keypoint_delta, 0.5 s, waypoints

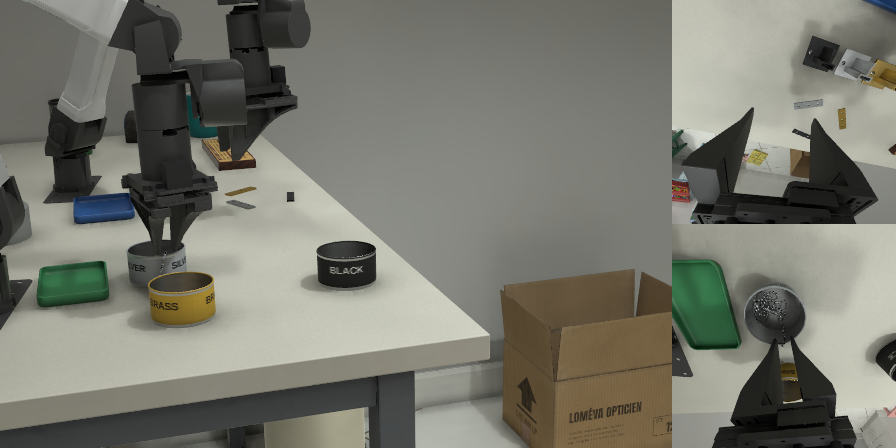R -212 311 1060, 2 100 0, 90 -2 43, 18. L -167 259 1377, 4 100 1, -33 0 94, 75. Camera 363, -1 27 96, 100 3 0

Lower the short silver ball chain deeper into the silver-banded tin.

R500500500514500507485500493 L500500500
